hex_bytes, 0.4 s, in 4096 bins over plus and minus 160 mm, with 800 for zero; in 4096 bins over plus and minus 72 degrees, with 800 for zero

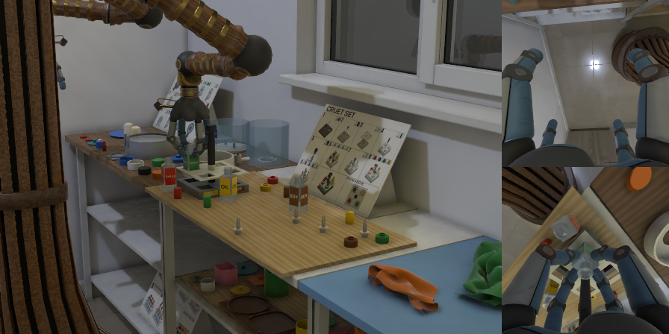R -195 563 2364, 0 100 0, 86 0 51, 36, tips 0 -27 177, 27 0 178, 0 29 178, -28 0 178. L -772 389 2687, 0 100 0, 94 0 -33, 195, tips 0 110 179, 110 0 179, 0 -110 179, -110 0 179. Base. Camera 698, 0 25 97, 100 0 0

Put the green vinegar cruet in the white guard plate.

80680286E800800800E44800800800800800800800800800800800800800800800800800800000800800800800800800800800800800800800800800800
